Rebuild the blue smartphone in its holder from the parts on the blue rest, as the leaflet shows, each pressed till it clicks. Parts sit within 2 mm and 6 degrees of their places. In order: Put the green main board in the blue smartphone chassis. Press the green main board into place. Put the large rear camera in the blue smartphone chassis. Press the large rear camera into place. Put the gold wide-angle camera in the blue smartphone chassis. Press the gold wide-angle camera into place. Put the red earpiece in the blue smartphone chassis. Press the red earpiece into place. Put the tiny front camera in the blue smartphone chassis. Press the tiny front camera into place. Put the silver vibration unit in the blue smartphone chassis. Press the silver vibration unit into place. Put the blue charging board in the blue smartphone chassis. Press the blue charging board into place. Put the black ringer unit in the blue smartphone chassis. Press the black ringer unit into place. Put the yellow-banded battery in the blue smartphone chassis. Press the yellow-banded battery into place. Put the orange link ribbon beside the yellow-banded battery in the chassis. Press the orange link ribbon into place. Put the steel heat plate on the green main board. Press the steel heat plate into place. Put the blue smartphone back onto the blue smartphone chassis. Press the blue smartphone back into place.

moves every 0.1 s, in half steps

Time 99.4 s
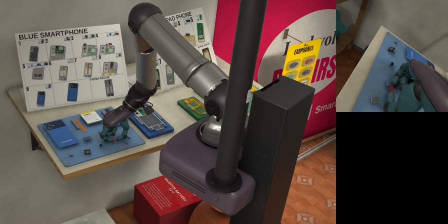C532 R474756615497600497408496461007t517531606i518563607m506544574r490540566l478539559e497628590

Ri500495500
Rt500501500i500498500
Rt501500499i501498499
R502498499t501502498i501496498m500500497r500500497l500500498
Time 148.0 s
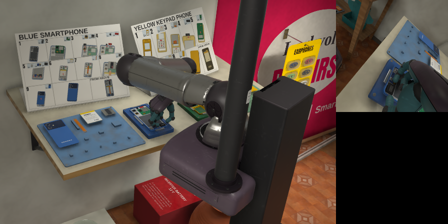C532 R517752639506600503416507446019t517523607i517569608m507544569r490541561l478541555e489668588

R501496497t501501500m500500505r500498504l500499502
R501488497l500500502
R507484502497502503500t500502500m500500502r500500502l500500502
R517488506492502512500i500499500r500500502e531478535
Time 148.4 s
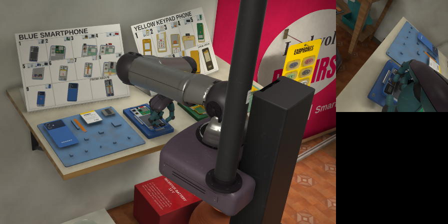C532 R517750639505600502416506446017t517525607i517570608m507544574r490539564l478541558e489668588

R526496512486502520500e557470560
R530500517484502525500r500501502l501499501e574468572
R527506515486502520500r500501501e568476560
R518512508492502514500e550486543
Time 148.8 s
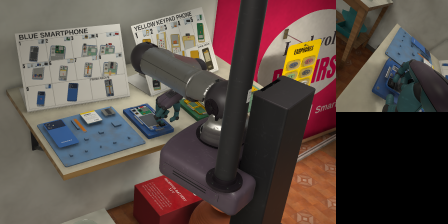C532 R521751641493600494415491448016t517525607i517569608m507544574r490540566l479540559e499663598

R507516502e527490522
R499518496e515488511
R496518495e509494507
R494520496
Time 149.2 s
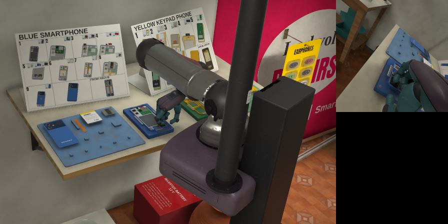C532 R521753641490599494415488448015t517525607i518567605m507544574r490540566l479540559e503661601

R496520495
Ri499502504
R501508497i499503505
R506494500i499504505
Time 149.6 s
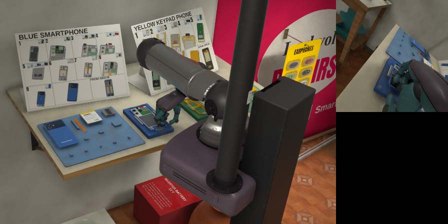C532 R521753641490599494415488448015t517525606i518566605m507544574r490540566l479540559e503661601

R508474503i499505506
R507454502e503456501
R504450500e505448502
R503462497i500499499
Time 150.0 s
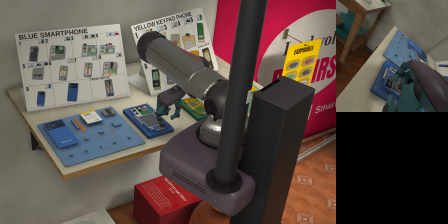C532 R522747642491599494415489448017t517525607i517571610m507544574r490540566l479540559e504655602

Ri500498498
Ri500498498
hold
hold
R487484499499516498500t498488502i498511502
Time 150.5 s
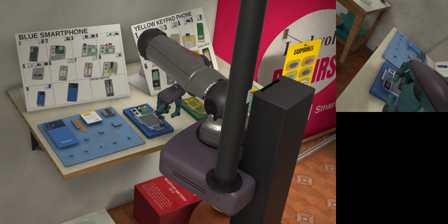C532 R522746641491599494415489448016t517525607i517569608m507544574r490540566l479540559e504653602

R470472501499532498500t499484511i498520515
R448470503500544496500t499478516i498526516
R432478502500548496500t500481514e463460465
R424488503500550496500t502487507i501507503e456468457
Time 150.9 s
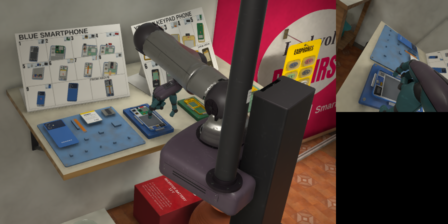C532 R515742642492600495406491467052t516503622i514596624m507544574r490540566l479540559e500646598

R420496503499550498500t500495502
R420498503499550498500t499499501
R418498503501550497500t498499500
R418498503501548497500t499499500
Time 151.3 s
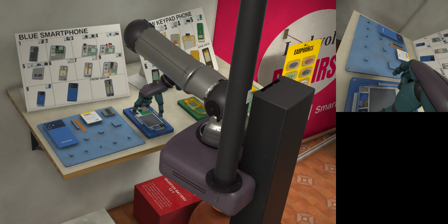C532 R501742643493600497400493495058t515497625i515597625m507544574r490540566l479540559e493642591

R418498503500548496500e455480442
R420500504500550496500
R419500505501550497500
R420500503501550497500
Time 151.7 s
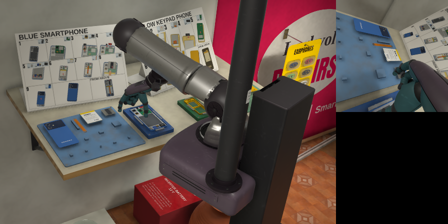C532 R487742645495600499403495523059t515497625i515596625m507544574r490540566l479540559e486638581

R418498503501550497500
R418498503501550497500
R418498503501550497500e465494436
R420500504500548496500
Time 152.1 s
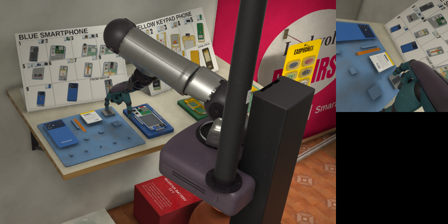C532 R474742646496600500413497550059t515497625i515596625m507544574r490540566l479540559e480635571

R419498505500548496500
R419498505500550496500
R419500505501550497500
R420506504501550497500
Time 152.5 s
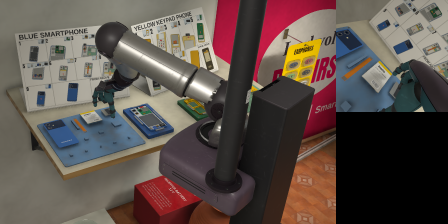C532 R460742647499600500431499572059t515497625i515596625m507544574r490540566l479540559e476634563

R427512504501546497500
R444518504501532497500
R467520504502518499500
R488514502
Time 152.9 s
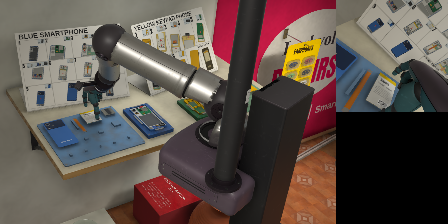C532 R450745648501600500447500585059t515497625i515596625m507544574r490540566l479540559e475635560

R498508501
hold
hold
hold
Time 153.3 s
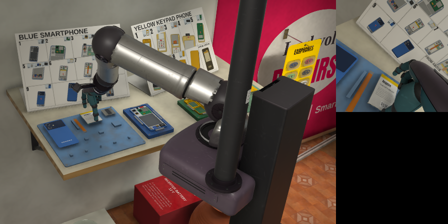C532 R449746648500600501448500585059t515497625i515596625m507544574r490540566l479540559e475636560

R504506500499500503500
R507514502
R507520502
R504522500
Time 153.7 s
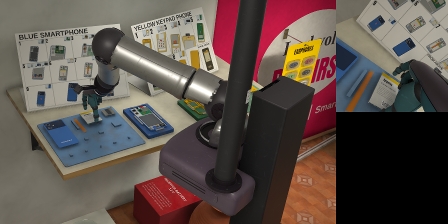C532 R449749648500600500448500585059t515497625i515596625m507544574r490540566l479540559e474637561

R503518501
R504514499
hold
hold
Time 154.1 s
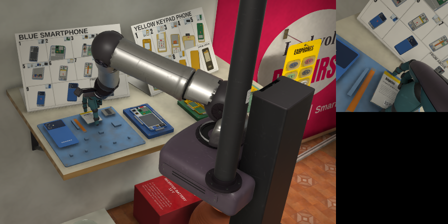C532 R449751648499600500448499585059t515497625i515596625m507544574r490540566l479540559e474640561

hold
R503500501t500505500i500494500
Rt501508497
Rt500509496i500494499
Rt500502499i500496498
Rt499502502i500492501r500500499
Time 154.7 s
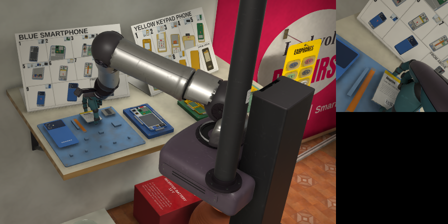C532 R449751648499600500448500585051t515503622i515592624m507544574r490540566l479540559e474640562

Rt500506503i500488502m500500497r500500497l500500498
R504496499t500513502i500487502
R504490499t501514501m500500497r500500497l501500497
R506482500t501516501i501488497m500500497r500500497
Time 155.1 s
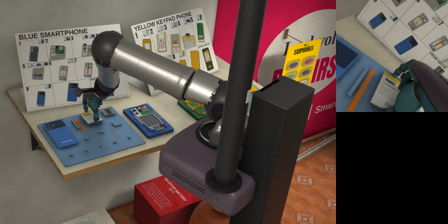C532 R450751648499600500448499585051t515501624i515589625m507544571r490540563l479540557e474640561

R506468500t501515500m500500497r500500497l501500498
R513456501t500514500m500500497r500500497l500500498
R534450500501500497500m500500497r500500497l500500498
R561452498503500492500
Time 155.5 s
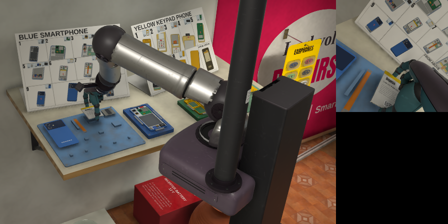C532 R451745648500600501448499586050t515502624i515590623m507544567r491540560l479540554e475635561

R588468496505500490500m500500497r500501497l500501498e498480477
R609482495507498489500e493496477
R621494497507498489500e488514481
R627498497507498489500m500501498r499501499l500501498e489522489
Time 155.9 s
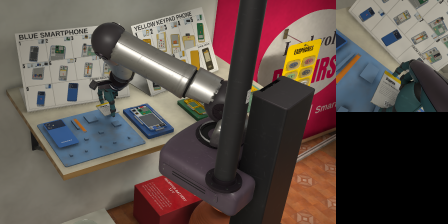C532 R468741648506600504448500585050t515502624i515590623m507544564r491541557l479541552e474633557

R627500497507500489500e492524495
R627500497508500488500
R627500497508500488500r500502499
R625500496507498489500
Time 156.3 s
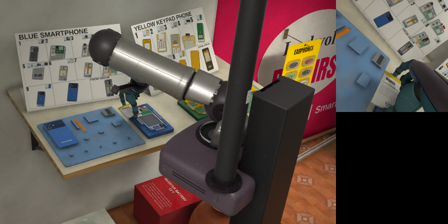C532 R489741647512599508447500585051t515502624i515589623m507545563r490542556l478542551e473637556

R608506498507498489500
R587512497507500489500
R555520498
R532520499
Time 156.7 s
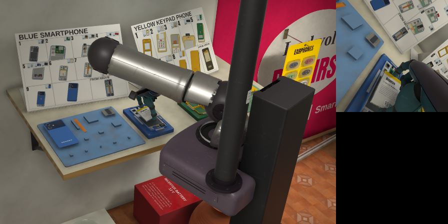C532 R504743646518598512447500585051t515502624i515589623m507545563r490543556l478542551e472644558

R515516499
hold
hold
hold
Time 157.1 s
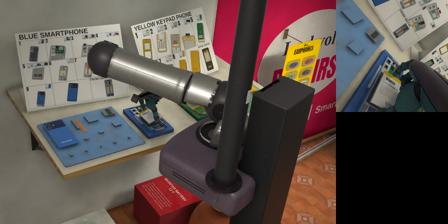C532 R506745646519598512447500585051t515502624i515589623m507545563r490543556l478542551e472646558

hold
R502504499502500499500
R500512500504500499500
R499514498
R499514498
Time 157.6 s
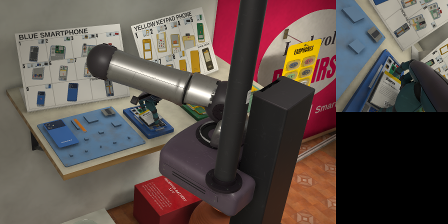C532 R505746646519597513447499585051t515502624i515589623m507545563r490543556l478542551e471648557

R500508500502500499500
hold
hold
hold
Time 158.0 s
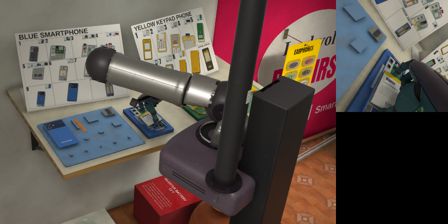C532 R505748646520597514447499585051t515502624i515589623m507545563r490543556l478542551e471650557

Rt501509501i501490500
Rt500503500i500497500
Rt500499500i500501502
Rt500497500i500504502
Rt500495500i500505502
Rt500495500i500506501m500499505r500498504l500499504
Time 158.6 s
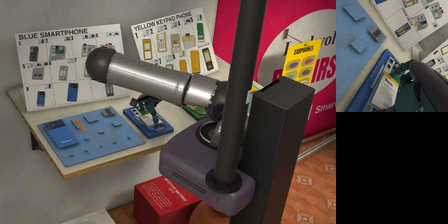C532 R505748646520597514447499585056t515498624i515594625m507545563r490543556l478542551e471650557

Rt500498500i500504500m500499506r500499504l500499503
Ri500501500m500500506r500498507l501498506
R504498499t500501500m500500506l500500503
R504490499t500501500m500500505r500500504l500500503
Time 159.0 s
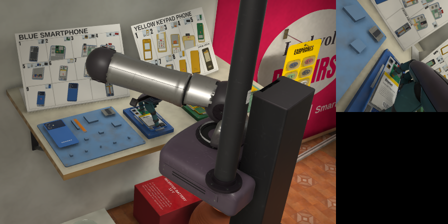C532 R505748646520597514447499585060t515496624i515597625m507544570r490541562l479540556e471650557

R505482496499500503500m500499504r500500502l500500502
R518482480492498512500r500500502
R535490463485500523500
R549496449479500529500r500500502l500500501
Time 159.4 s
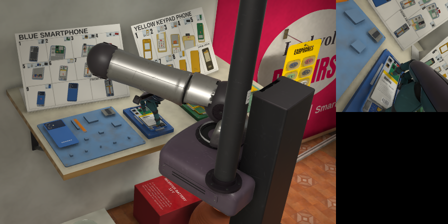C532 R507745644515598510447499585059t515497624i515597625m507543574r490541565l478540558e472647559

R550502447478500532500
R536506461483500523500
R519512478490500514500l501499501
R507516491
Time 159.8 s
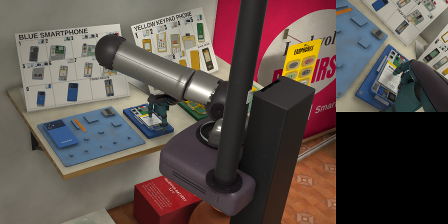C532 R513746636500600501447499585059t515497624i515597625m507543574r490541566l478540559e476645567

R505518496
R501518497
R502516499
R502520499
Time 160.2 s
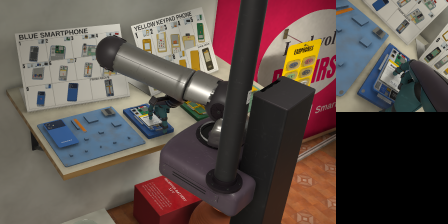C532 R513748636499600502447498585059t515497624i515597625m507543574r490541566l479539560e476647568

R502522499
hold
R502516499i500499501
R503502501
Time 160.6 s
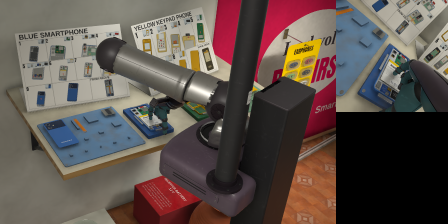C532 R513749636498600503447496585059t515497624i515598625m507543574r490541566l479539560e476648569

R501482502
R501462502
R502444499i500499500
R503452497
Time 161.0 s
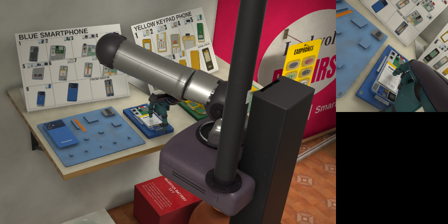C532 R513744636499600501447499585058t515497624i515596626m507543574r490541566l479539560e476643568

Ri500500499
hold
Ri500501500
hold
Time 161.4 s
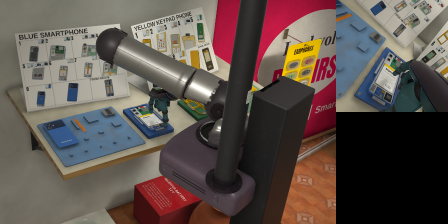C532 R513741636500600500447499585058t515497624i515597625m507543574r490541566l479539560e476640567

hold
R482498498501484502500t500508499i500490495
R461500498502468506500t500512493i500489493
R437500496503456507500t500513488i500488488
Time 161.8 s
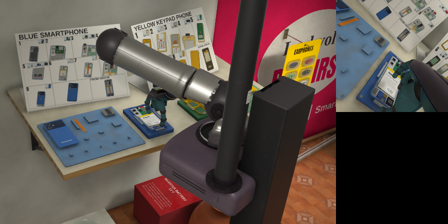C532 R509741636498600501438498579043t515507621i515586620m507543574r490541566l479539560e476640567

R421500496501452508500t501512484i501489486
R414500494501450508500t501507492i501494494
R412500493501450508500i501497498m500500499r500500498l500500499
R412500493501450508500t500503497i500499497m500500501r500499500l500501500
